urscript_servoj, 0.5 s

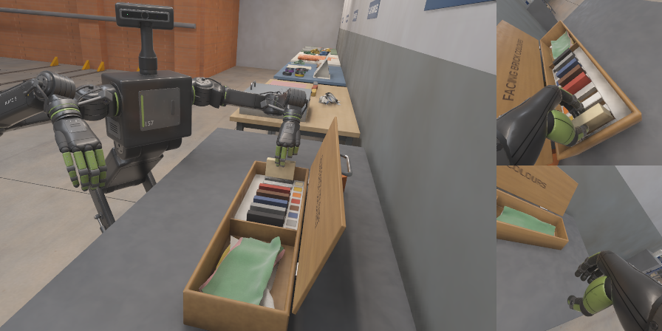R joints 75 79 -50 112 73 -75 31, 484 -385 1010, 16 0 -99, 99 0 16, 37, tips 15 21 124, 21 73 126, 4 73 125, -13 73 122, -28 75 110. L joints 73 58 -58 100 93 -77 -16, 488 241 911, -5 7 -100, -57 82 9, 14, tips 15 -32 124, 24 -61 126, 6 -61 125, -10 -42 56, -22 -42 51. Torso joints 310. Base. Camera 1188 -615 1357, -65 65 -39, 68 73 7
servoj([1.3073, 1.3817, -0.8661, 1.9538, 1.2676, -1.3072, 0.5479]) # right
rq_move(157) # right
set_thumb([0.015, 0.021, 0.124]) # right
set_index([0.021, 0.073, 0.126]) # right
set_middle([0.004, 0.073, 0.125]) # right
set_ring([-0.013, 0.073, 0.122]) # right
set_little([-0.028, 0.075, 0.110]) # right
servoj([1.2782, 1.0098, -1.0206, 1.7371, 1.6239, -1.3526, -0.2855]) # left
rq_move(217) # left
set_thumb([0.015, -0.032, 0.124]) # left
set_index([0.024, -0.061, 0.126]) # left
set_middle([0.006, -0.061, 0.125]) # left
set_ring([-0.010, -0.042, 0.056]) # left
set_little([-0.022, -0.042, 0.051]) # left
set_torso([0.310])
set_base([0.000, 0.000, 0.0000])

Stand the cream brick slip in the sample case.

set_thumb([0.015, 0.021, 0.125]) # right
set_ring([-0.012, 0.073, 0.121]) # right
set_little([-0.027, 0.075, 0.109]) # right
servoj([1.2524, 1.0141, -1.0252, 1.7413, 1.6112, -1.3274, -0.2935]) # left
rq_move(254) # left
set_thumb([0.018, -0.057, 0.114]) # left
set_index([0.021, -0.046, 0.121]) # left
set_middle([0.005, -0.050, 0.120]) # left
set_ring([-0.011, -0.042, 0.056]) # left
set_little([-0.021, -0.041, 0.051]) # left
set_base([0.000, 0.000, -0.0003])
